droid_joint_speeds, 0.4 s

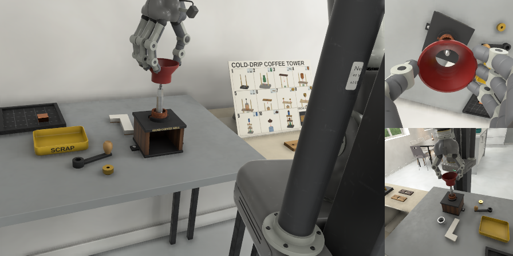R joints -12 15 27 94 -31 87 -109, 482 300 265, -1 2 -100, -56 83 2, 83, tips 0 -56 176, 30 42 178, 0 50 178, -30 42 178. Torso joints 668. Camera -400 409 491, 88 -21 -43, -19 -98 9

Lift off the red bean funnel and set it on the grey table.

[0.10, 0.04, -0.05, -0.10, -0.03, 0.08, -0.18, 0.55, 0.000, 0.000, 0.000, 0.000, 0.000, 0.000, 0.000, 0.000, 0.000, 0.000, 0.000, 0.000, 0.000]
